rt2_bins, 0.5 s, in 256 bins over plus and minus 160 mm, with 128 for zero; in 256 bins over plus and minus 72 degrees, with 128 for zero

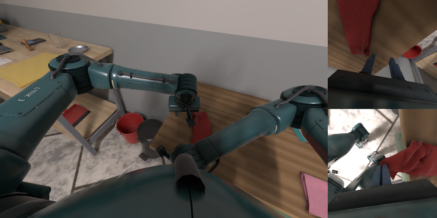R 214 -32 815, 3 -4 -100, 93 -37 4, 3. L 472 -18 876, 33 -4 -94, -6 100 -6, 40. Base. Camera 108 12 1290, 67 10 -73, 15 -99 0

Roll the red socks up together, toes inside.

0 128 128 128 128 128 128 255 147 91 118 128 122 124 163 128 128 128
